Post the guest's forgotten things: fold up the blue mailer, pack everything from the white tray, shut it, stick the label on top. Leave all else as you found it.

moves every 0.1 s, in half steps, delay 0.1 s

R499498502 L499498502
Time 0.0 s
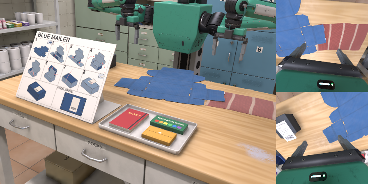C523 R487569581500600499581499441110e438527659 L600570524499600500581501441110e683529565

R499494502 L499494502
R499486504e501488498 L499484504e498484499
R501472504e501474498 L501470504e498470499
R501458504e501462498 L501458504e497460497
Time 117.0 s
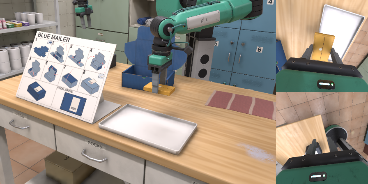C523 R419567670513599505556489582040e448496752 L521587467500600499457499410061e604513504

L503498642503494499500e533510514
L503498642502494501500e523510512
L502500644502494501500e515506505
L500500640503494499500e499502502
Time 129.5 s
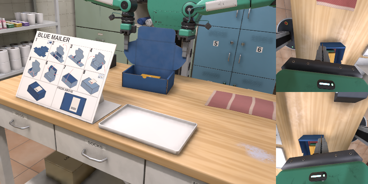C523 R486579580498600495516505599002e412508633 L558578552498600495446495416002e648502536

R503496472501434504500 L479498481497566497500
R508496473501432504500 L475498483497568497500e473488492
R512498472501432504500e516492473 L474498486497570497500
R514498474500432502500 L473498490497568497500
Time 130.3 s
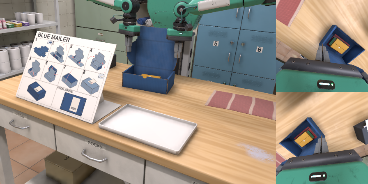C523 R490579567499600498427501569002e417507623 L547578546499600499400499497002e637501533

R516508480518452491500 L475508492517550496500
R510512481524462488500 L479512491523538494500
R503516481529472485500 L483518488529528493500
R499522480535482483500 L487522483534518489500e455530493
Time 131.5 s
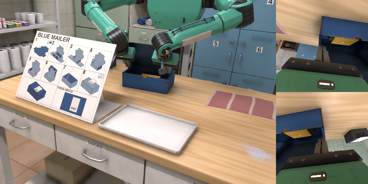C523 R491594554525571566406502534003e441529600 L538593536525570567407497538002e607525532

Re521506486 L500506502505502497500
hold
hold
L503498503
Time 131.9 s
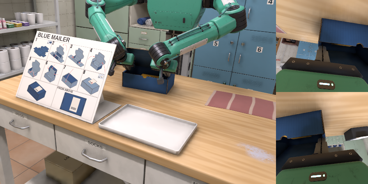C523 R491596554528564572406502534002e445531598 L538596536527563573407496537002e603529533

hold
R500498500501500498520
hold
R499498502
hold
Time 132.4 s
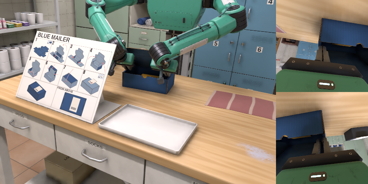C523 R491596554528563572406503534022e445531598 L538596536527563573407497537002e603529533

R496486491498500499500
R488464468490500494500
R480454462475502483518 L500498502
R477460473457504469500
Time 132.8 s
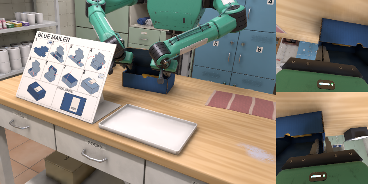C523 R489593551529565570406506534022e446530597 L538596536527563572407497538002e603529533

R476470487445506462500
R478474495440508459500
R483476498440508457500
R483476498442508457500
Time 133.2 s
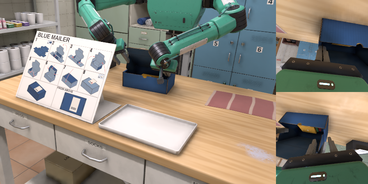C523 R484586546549576543413540529040e429527610 L538596536528563572408497538002e603529533

R483476498442508457500
R484474500442506457500
R484472502442506457500
R482470502442508457500
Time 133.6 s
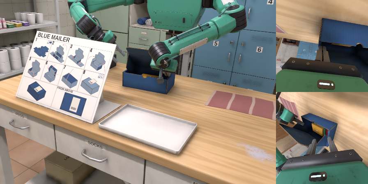C523 R481581546573568507431572507040e415534631 L538596536528563572408497538002e603529533

R482470502442508457500
R482468502442508457500e491558572
R486468503442508457500e503562561
R491468506442508457500
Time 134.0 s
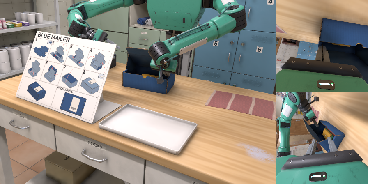C523 R476575546589540479455586475040e411545650 L538596536528563572408497538002e603529533

R514476507447506462500
R548492505459504469500
R573500496475502481496
R577500487489500490500
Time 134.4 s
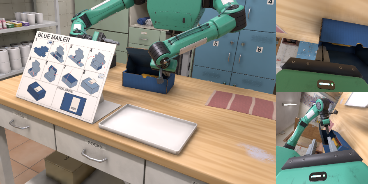C523 R478571547594505465475579445040e415560658 L538596536528564572408497538002e603529533

R562498483
R548500486500500500500
R531498492500500500464
hold
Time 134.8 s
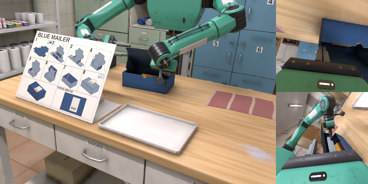C523 R491571544594500465478577441036e420565654 L538596536528563572408497538002e603529533

R504498501
hold
R500498502500500500500
hold
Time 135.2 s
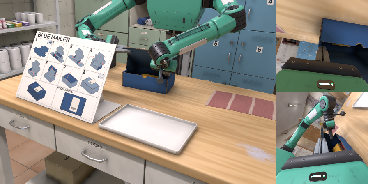C523 R493571543594500465478578441002e420566653 L538596536528563572407497538002e603529533

hold
L502498501500500500520
hold
R502498501
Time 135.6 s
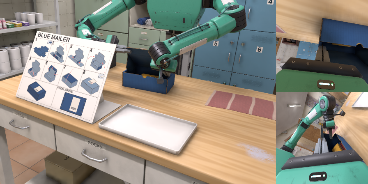C523 R493571543593501464477578441002e420565653 L538596536528563572407497538012e603529533

hold
L498484490500498498500
L493460465495494497500
L498442451484482494528
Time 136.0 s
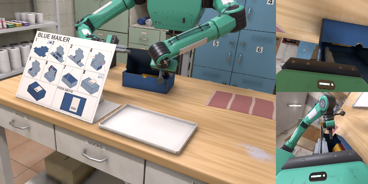C523 R493571543594501465477578441002e420565653 L538595535528563572407498537022e603529533

L511438452469466485500e530436488
L525440459458456481500
L531444466453452479500
L528450472455452478500
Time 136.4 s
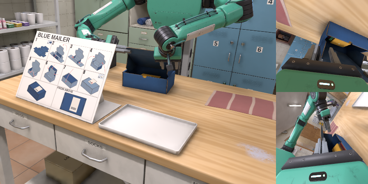C523 R493571543594501465477578441002e420565653 L539583525519575564402512515050e609517531

L523454478456452480500e546432503
R500500502503500497500 L509456485456450482532e534434506
R500502500513500493500 L492460500457446486500e520438507
R500506498526500489500 L462470522461444491500e502446508
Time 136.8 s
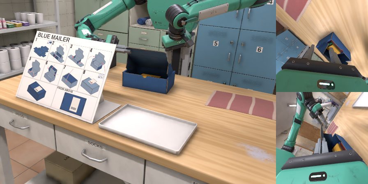C523 R493571543594501465477578442002e420565653 L543573520512590542407524474064e621502531

R499510496541500484500 L431482546464444497500e475454506
R499516494554500478500 L410490561469446499500e452460506
R499520496566500475500 L405490565470448503500e434458508
R500522498576500473500 L405490565468448504500e421452513
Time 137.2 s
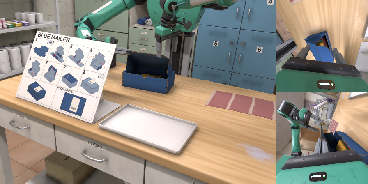C523 R493574542594500465487593466002e419564651 L531569528503598519427515434082e618491533

R502522501580500472500 L409494564468446504500e406452519
R503522505580500472500 L419514557474452502491e404470520
R504522509580500472500 L441546543480464503500e413496515
R505520511576500473500 L467562525488480503500e440518507
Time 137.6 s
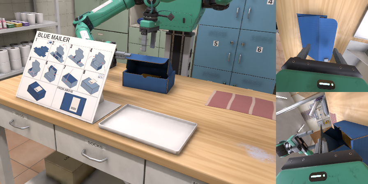C523 R492579542594500465508598520002e418560649 L511569541497600497456496410073e599481537

R507516511570498475500 L490554511
R507512511559498479500 L500532502
R507508511550500484500 L504514501500498500500
R507506511536500489500
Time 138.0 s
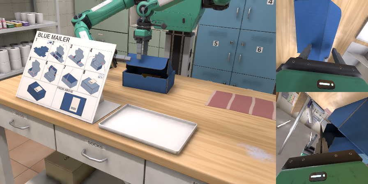C523 R493583543594500465524573564002e416557649 L506580545497600492464491407073e591484538

hold
R502496500491500504500
R498488492464500513500e504502491
R497484488445500520526
